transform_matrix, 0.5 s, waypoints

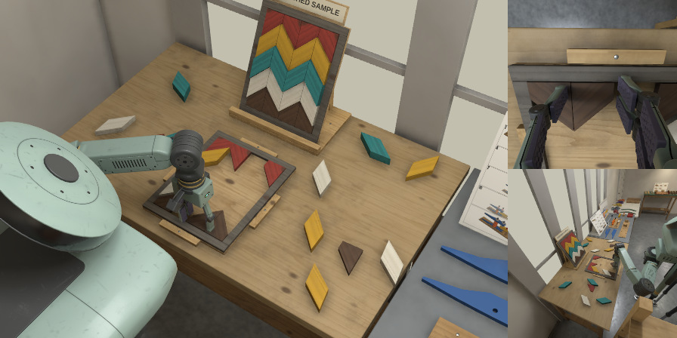R 516 63 888, 0 0 -100, -1 100 0, 62. Base. Camera -202 -659 2177, 54 40 -74, 57 -82 -3
matrix: -1.000 -0.005 0.002 0.516 -0.005 1.000 0.000 0.063 -0.002 0.000 -1.000 0.888; gripper: 0.062
base: 0.000 0.000 0.000

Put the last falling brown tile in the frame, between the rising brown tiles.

matrix: -1.000 -0.007 0.001 0.537 -0.007 1.000 0.000 0.013 -0.001 0.000 -1.000 0.918; gripper: 0.070
base: -0.001 0.000 0.000
